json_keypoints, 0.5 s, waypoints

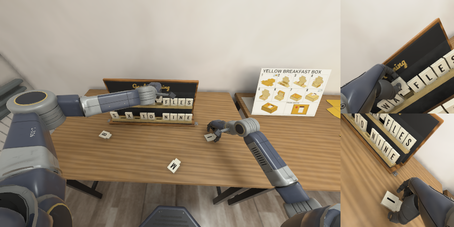R 518 -218 828, -2 7 -100, 94 34 0, 38, tips 15 10 125, 15 83 125, 6 43 74, -10 40 66, -21 39 59. L 665 96 977, 37 -1 -93, -93 3 -37, 4, tips 18 -51 120, 21 -69 126, 4 -70 126, -10 -40 67, -21 -39 59. Base. Camera 114 3 1420, 69 3 -72, 4 -100 0
{"right": {"points": [520.7, -225.7, 947.4, 491.0, -227.8, 827.6, 545.3, -207.9, 827.8], "thumb": [14.7, 10.4, 124.7], "index": [14.9, 83.2, 125.5], "middle": [6.4, 43.2, 73.8], "ring": [-10.2, 40.4, 66.2], "little": [-21.1, 39.4, 59.3]}, "left": {"points": [620.4, 96.6, 1088.8, 653.8, 96.2, 972.9, 675.9, 95.5, 981.7], "thumb": [18.1, -50.6, 120.3], "index": [21.3, -69.1, 126.1], "middle": [4.0, -69.7, 125.5], "ring": [-9.8, -40.3, 66.5], "little": [-20.9, -39.0, 59.3]}, "base": [0.0, 0.0, 0.000]}

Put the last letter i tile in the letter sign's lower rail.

{"right": {"points": [520.8, -226.4, 933.3, 491.3, -228.4, 813.5, 545.5, -208.7, 813.7], "thumb": [14.7, 10.6, 124.7], "index": [15.1, 84.0, 125.4], "middle": [6.4, 43.3, 73.6], "ring": [-10.3, 40.2, 65.6], "little": [-20.9, 39.6, 59.2]}, "left": {"points": [619.4, 97.4, 1053.5, 654.6, 96.8, 938.4, 673.2, 96.3, 945.8], "thumb": [19.2, -68.8, 109.9], "index": [20.7, -56.2, 123.1], "middle": [4.1, -63.9, 123.6], "ring": [-9.6, -40.6, 66.2], "little": [-20.6, -39.0, 59.2]}, "base": [0.0, -0.1, 0.000]}
